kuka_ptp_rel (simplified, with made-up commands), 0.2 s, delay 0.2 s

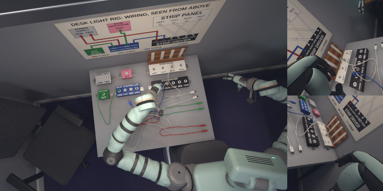R joints 70 69 -33 120 104 -93 56, 512 -173 175, 0 1 -100, 82 57 1, 81, tips 13 -10 103, 18 89 104, 3 90 105. L joints 74 85 -29 111 125 -93 40, 511 257 257, -1 1 -100, -82 57 1, 11, tips 14 -23 91, 14 -57 91, 5 -36 62. Torso joints 162. Base. Camera 353 330 1150, 17 -1 -99, -14 -99 -2

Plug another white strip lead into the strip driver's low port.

R: PTP_REL {A1 -0.56, A2 0.31, A3 0.41, A4 -0.09, A5 0.06, A6 0.40, A7 -0.62}
L: PTP_REL {A1 0.69, A2 -0.47, A3 -0.43, A4 0.05, A5 -0.19, A6 -0.47, A7 0.69}
L: GRIP(11.0)
SET_base({forward -0.8, left 44.1, turn_left 0.07})
